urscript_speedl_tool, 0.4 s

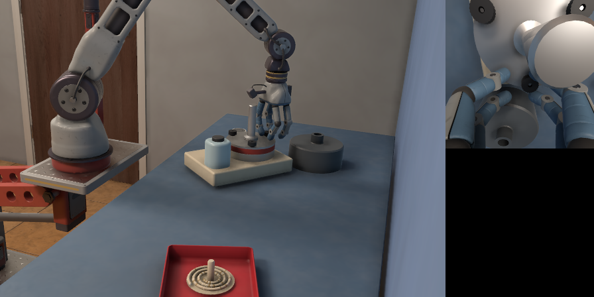R 159 445 1381, -1 100 0, -51 -1 86, 24, tips 19 -20 147, 18 21 147, -18 20 146, -18 -20 147. Camera 551, 1 34 94, 100 -4 0

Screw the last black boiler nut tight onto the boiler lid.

speedl(in_tool([-0.071, 0.007, -0.001, 0.00, 0.00, 0.00]), a=5)
rq_move(207)
set_thumb([0.000, 0.000, 0.000])
set_index([0.000, -0.003, -0.002])
set_middle([0.000, 0.000, 0.000])
set_ring([0.000, 0.000, 0.000])
